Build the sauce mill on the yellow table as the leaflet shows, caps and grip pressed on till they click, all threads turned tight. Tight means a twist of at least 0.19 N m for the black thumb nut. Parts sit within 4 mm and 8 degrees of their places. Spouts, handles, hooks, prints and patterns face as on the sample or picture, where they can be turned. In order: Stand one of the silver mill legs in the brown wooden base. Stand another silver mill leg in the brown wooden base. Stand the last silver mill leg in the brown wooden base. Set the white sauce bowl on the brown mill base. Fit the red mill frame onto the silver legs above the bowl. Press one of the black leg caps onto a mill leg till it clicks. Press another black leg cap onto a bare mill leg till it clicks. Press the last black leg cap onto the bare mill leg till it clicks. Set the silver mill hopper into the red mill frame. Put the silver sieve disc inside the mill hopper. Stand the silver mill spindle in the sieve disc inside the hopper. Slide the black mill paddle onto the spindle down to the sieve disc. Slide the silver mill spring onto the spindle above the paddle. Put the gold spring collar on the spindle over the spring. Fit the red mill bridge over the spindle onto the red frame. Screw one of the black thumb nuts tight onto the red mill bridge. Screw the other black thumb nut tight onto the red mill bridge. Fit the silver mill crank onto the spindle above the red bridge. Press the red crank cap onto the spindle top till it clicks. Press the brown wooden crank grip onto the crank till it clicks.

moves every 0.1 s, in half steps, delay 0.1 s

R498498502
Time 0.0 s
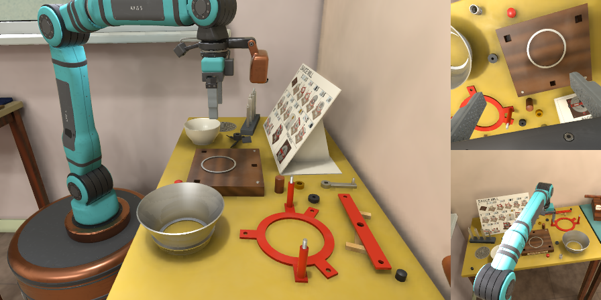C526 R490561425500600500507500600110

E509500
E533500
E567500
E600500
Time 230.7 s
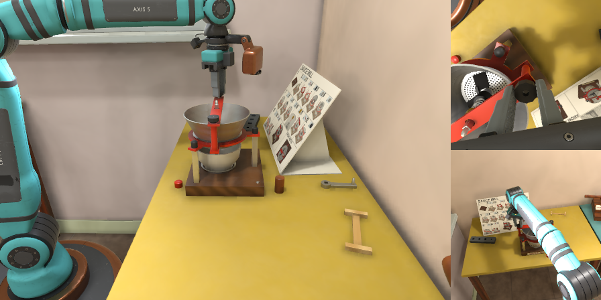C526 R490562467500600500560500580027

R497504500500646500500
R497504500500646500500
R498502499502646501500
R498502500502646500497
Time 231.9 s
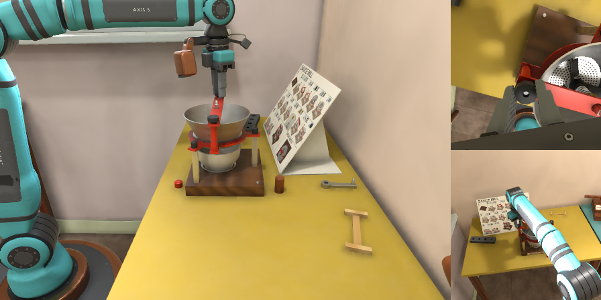C526 R491562467501600500546500411026

hold
hold
R498502499500500500514
hold
hold
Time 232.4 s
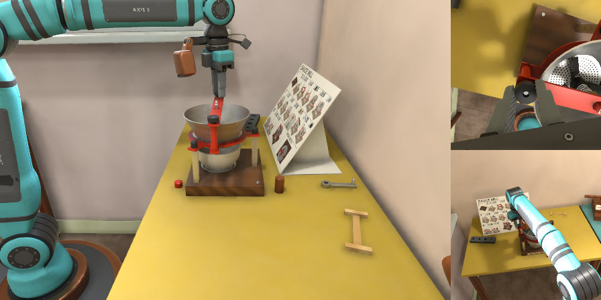C526 R491563467501600500546500411040

hold
R496496500500492500500
R496496500500452500500
R497496501500410500500
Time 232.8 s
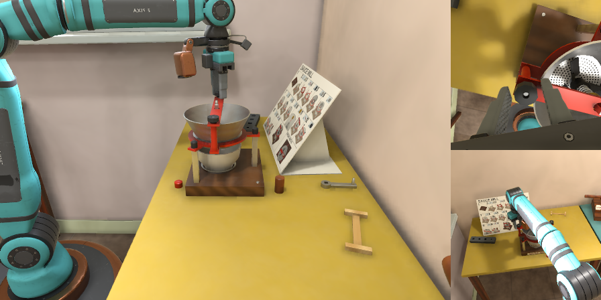C526 R491563467500600500548500412040

R497496501500378500500
R497496500500362500500
R497496500500358500500
R497496499500356500500
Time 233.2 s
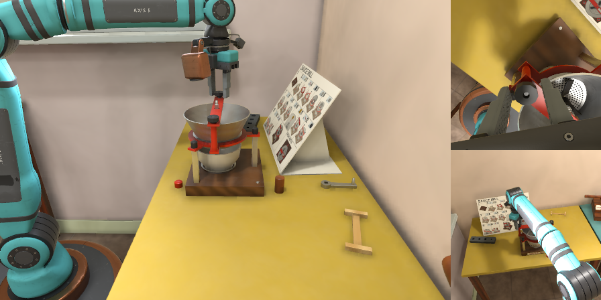C526 R491563467500600500591500459040

R498496501500356500500
R496496500500356500500
R496496500500356500500
R496496499501356498500
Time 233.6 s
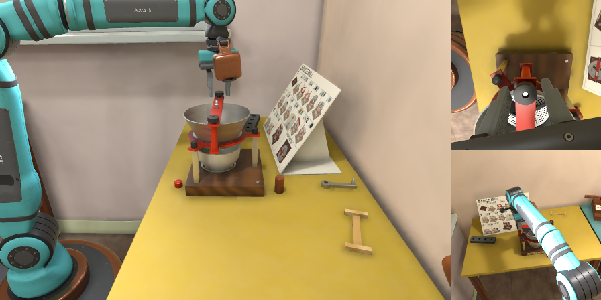C526 R491563467499600500589501546040

R496496500501356498500
R496496499501356498500
R494496499500356500500
R497498499500356500500
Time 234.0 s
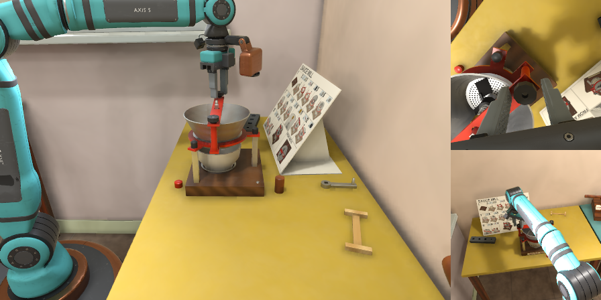C526 R490563467500600500528500596040

R496498499500356500500
R496498498502356500500
R496496498502356500500
R497496497500356500500
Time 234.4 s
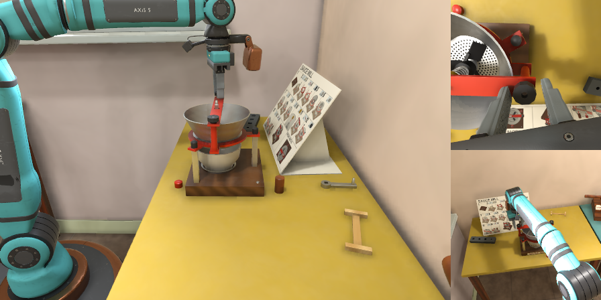C526 R490563467500600500450500587040

R498496499500358500500
R498496499500358500500
R497496500500356500500
R497496499500356500500
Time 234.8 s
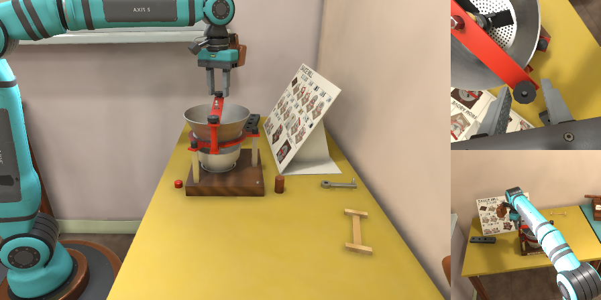C526 R490562467500600499403500525040

R498496499500356500500
R498498498500356500500
R498498498500356500500
R498498499500356500500
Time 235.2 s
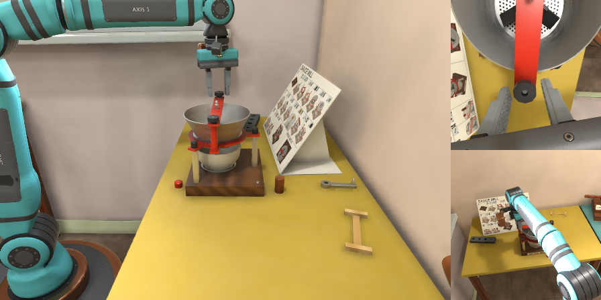C526 R490562466501600500415500448040

R498496499500356500500
R499496499500356500500
R499496498500358500497
R498496501498388501500
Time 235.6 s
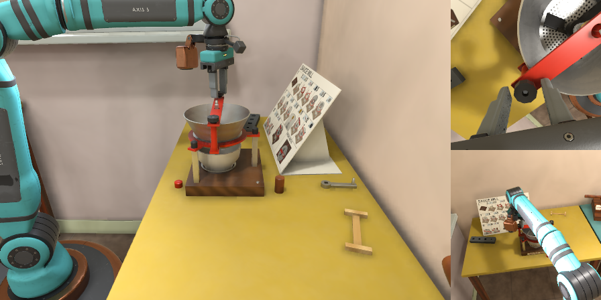C526 R490562466501600500478501402037

R498498500498432500497
hold
R498498500500490500497
R496496500
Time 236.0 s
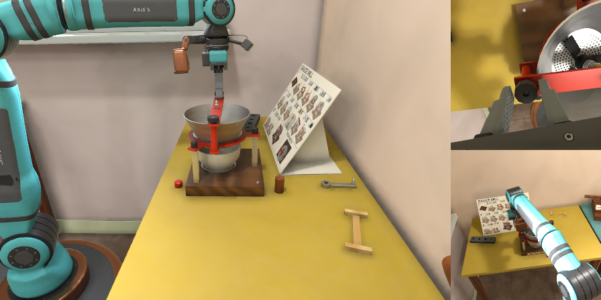C526 R491562466500600500507500400031

R496496500500500500497
hold
R496496500500500500497
hold
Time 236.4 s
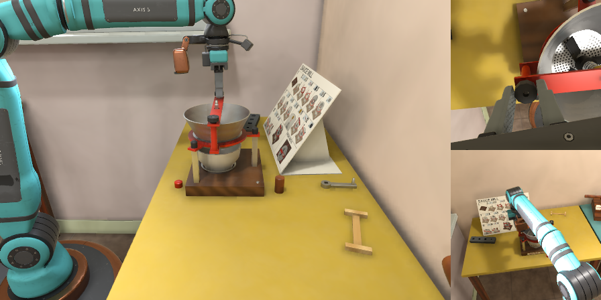C526 R490562466500600500508500400028

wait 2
R498496498500544500500
R498496498500590500500
R496496498500626500500
R496496498500638500500
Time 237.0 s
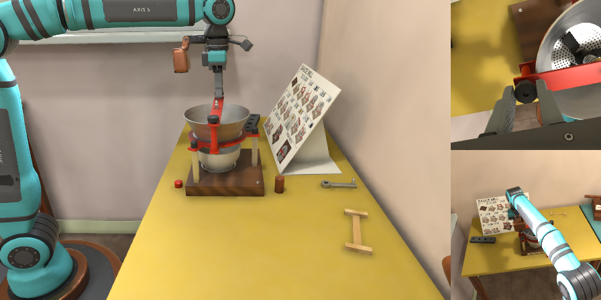C526 R491562466500600500471500404028

R496496499500642500500
R496496500500644500500
R496496501500644500500
R494496501500644500500
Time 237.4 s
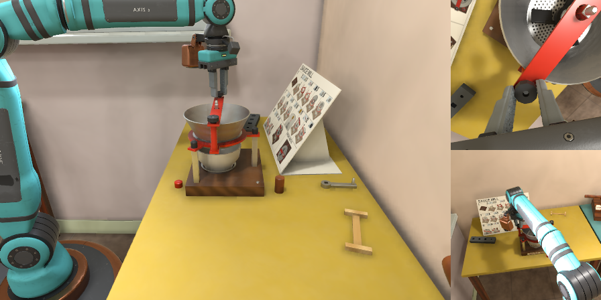C526 R490562466500600500417500445028

R496498500500644500500
R496498501500644500500
R496498500500644500500
R496498500500644500500
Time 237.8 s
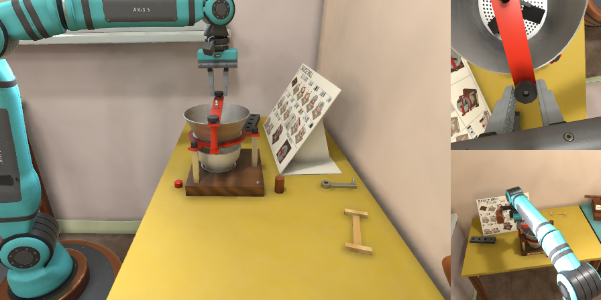C526 R490562467500600500405500531028

R496498501500644500500
R497498502500644500500
R498498501500644500500
R497498500500644500500
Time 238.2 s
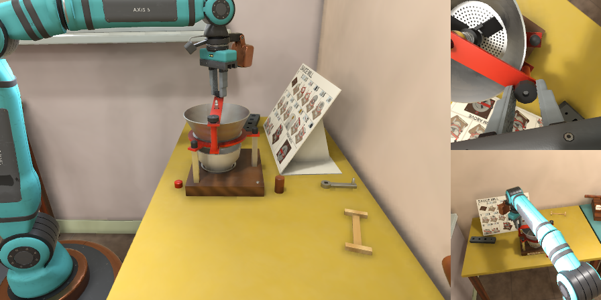C526 R490562467500600500448500585028

R497498501500644500500
R498498501500644500500
R498498500500644500500
R498498500500644500500
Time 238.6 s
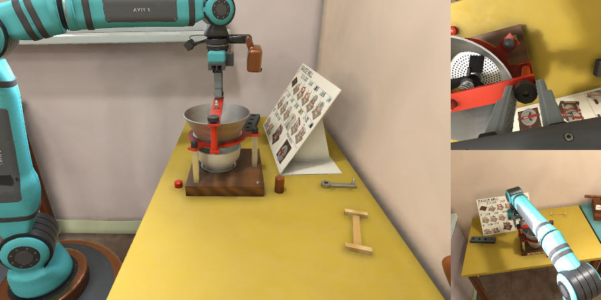C526 R490562467500600500525500597028

R498498501500644500500
R498498501500644500500
R499498499500644500500
R498498499500644500500
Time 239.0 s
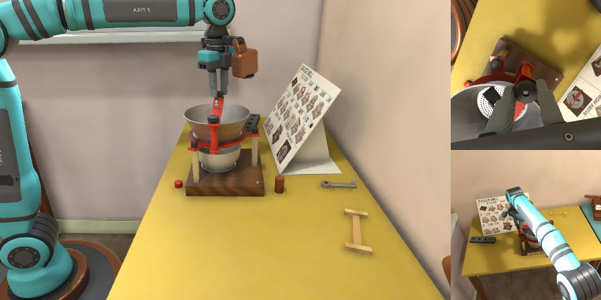C526 R490563467500600500591500541028

R498498499500644500500
R498498500500644500500
R498498500500644500500
R498498498500644500500
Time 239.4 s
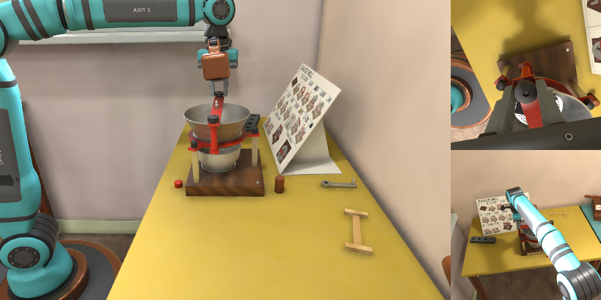C526 R491563467500600500593500463028

R497498499500644500500
R497498499500616500500
R497498500500574500500
hold
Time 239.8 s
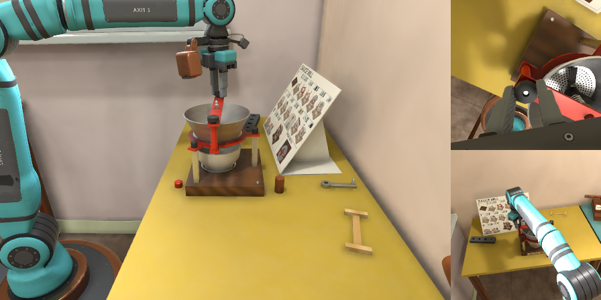C526 R491563467500600500553500415028

hold
hold
hold
R496498498500500500512
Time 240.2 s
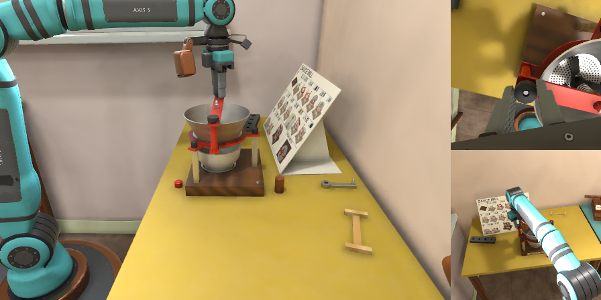C526 R491563467500600500545500410028

hold
hold
R498496499
R498496499500490500500
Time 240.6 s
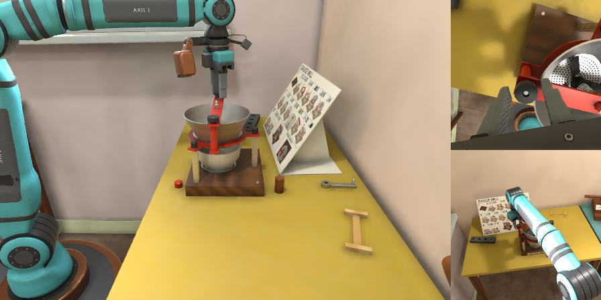C526 R490563466500600500545500410040

R498496499500452500500
R497496501500408500500
R497496501501376498500
R497498500501362498500
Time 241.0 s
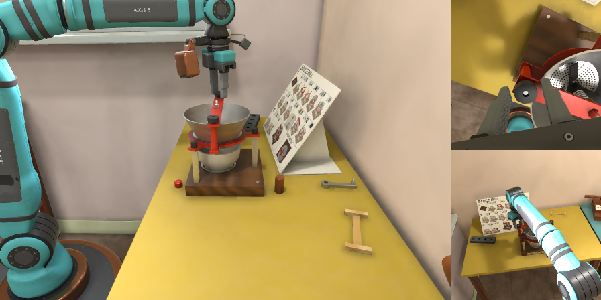C526 R491563467500600500575500434040

R497498500500358500500
R496498500500356500500
R496498501500356500500
R496496500500356498500
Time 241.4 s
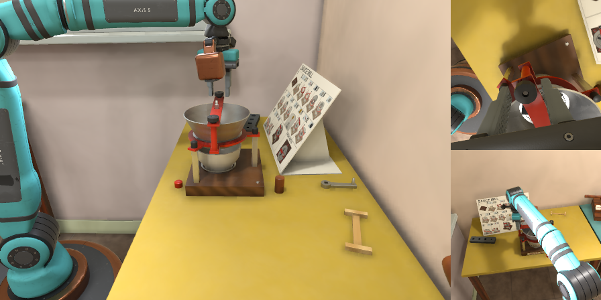C526 R491563467499600500600501508040

R496496500500356498500
R496496499501356498500
R496498500500356500500
R496498499500356500500
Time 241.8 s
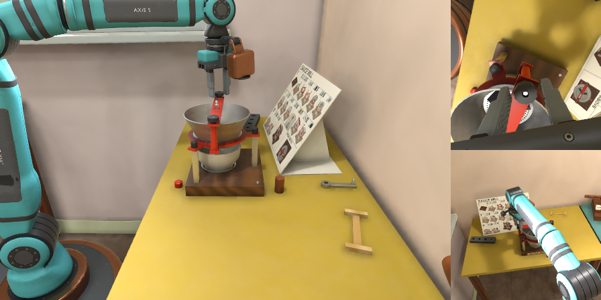C526 R490563467500600500564500577040

R497498500500356500500
R497496499502358499500
R496496499502358499500
R496496498500356500500
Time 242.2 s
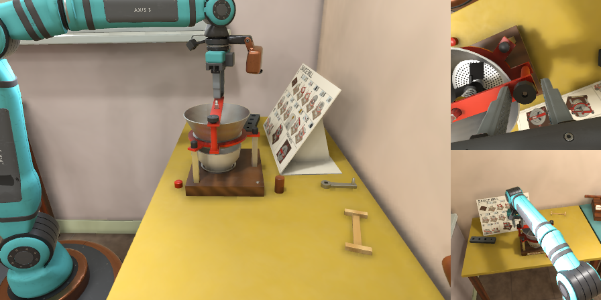C526 R490563467499600500499500600040

R496498498500356500500
R496498499500356500500
R497498498500356500500
R497496497500356500500
